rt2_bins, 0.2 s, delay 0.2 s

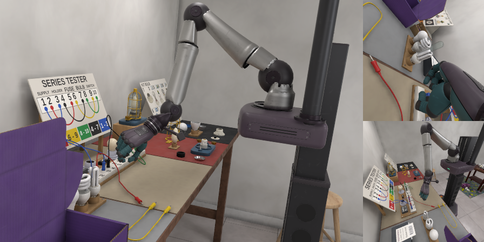R 498 211 102, 42 3 -91, 31 93 18, 8, tips 17 30 106, 18 63 107, 6 43 74, -10 40 66, -22 39 59. Base. Camera 14 1291 506, 26 -94 -21, -95 -29 9

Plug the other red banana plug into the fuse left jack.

0 121 132 126 135 153 118 231 128 128 128 128 128 128 128 128 128 128 128 128 128 128 128 128 128 128
